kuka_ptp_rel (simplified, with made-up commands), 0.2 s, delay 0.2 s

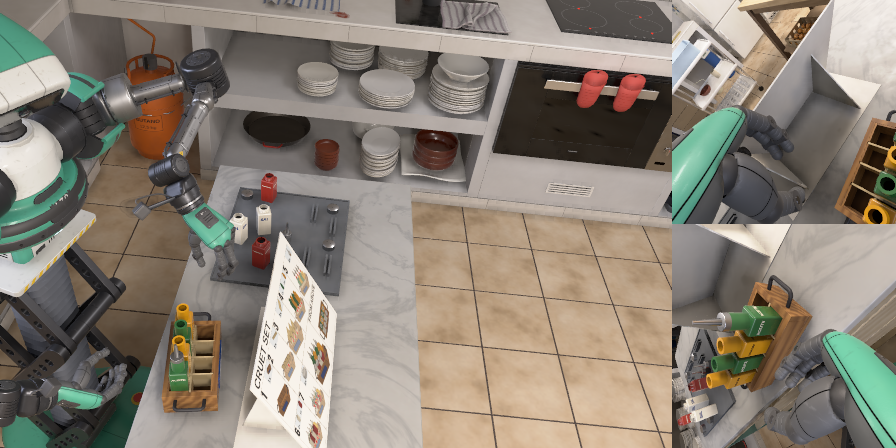R joints -50 66 22 125 120 -38 52, 323 -194 139, -2 100 -7, 68 -4 -74, 30, tips 15 24 125, 21 70 125, 4 69 125, -12 70 122, -28 72 109. L joints 113 34 -102 117 69 -71 78, 448 10 275, 1 -1 -100, -98 20 -1, 38, tips 15 -20 124, 24 -73 126, 6 -73 125, -10 -40 66, -21 -39 59. Torso joints 351. Base. Camera 917 -818 1232, -19 73 -66, 94 32 9

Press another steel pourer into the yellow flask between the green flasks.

R: PTP_REL {A1 -0.02, A2 -0.02, A3 0.10, A4 0.01, A5 0.01, A6 -0.07, A7 0.03}
R: GRIP(30.3)
L: PTP_REL {A1 0.39, A2 9.40, A3 -1.35, A4 2.28, A5 0.92, A6 2.71, A7 -8.46}
L: GRIP(38.1)
